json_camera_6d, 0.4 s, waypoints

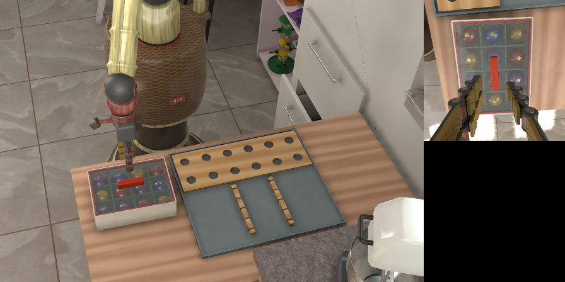R -244 54 1816, -3 69 73, 25 71 -66, 38. Base. Camera 1557, 3 -68 -73
{"arm": {"position": [-0.244, 0.054, 1.816], "rotation": [0.967, -0.166, 0.193, 0.253, 0.708, -0.660], "gripper": 0.038}, "base": [0.000, 0.000, 0.000]}

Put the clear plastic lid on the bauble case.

{"arm": {"position": [-0.244, 0.045, 1.804], "rotation": [0.967, -0.168, 0.191, 0.253, 0.712, -0.655], "gripper": 0.038}, "base": [0.000, 0.000, 0.000]}
